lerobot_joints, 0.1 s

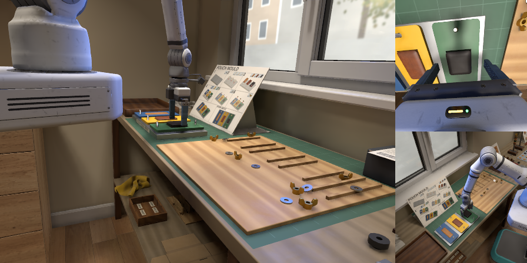R joints -21 51 111 1 18 35, 515 171 62, 0 1 -100, -26 -97 -1, 110. Torso joints 610. Base. Camera -95 -633 270, 64 73 -24, 76 -65 5
{"j1.pos": -20.5, "j2.pos": 50.5, "j3.pos": 111.2, "j4.pos": 1.0, "j5.pos": 18.1, "j6.pos": 34.6, "grip.pos": 100, "t1.pos": 609.7, "forward.pos": 0.0, "left.pos": 0.0, "turn_left.pos": 0.0}

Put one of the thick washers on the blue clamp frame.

{"j1.pos": -15.8, "j2.pos": 46.3, "j3.pos": 115.5, "j4.pos": 0.5, "j5.pos": 17.8, "j6.pos": 30.3, "grip.pos": 64, "t1.pos": 609.5, "forward.pos": 0.0, "left.pos": 0.0, "turn_left.pos": 0.0}
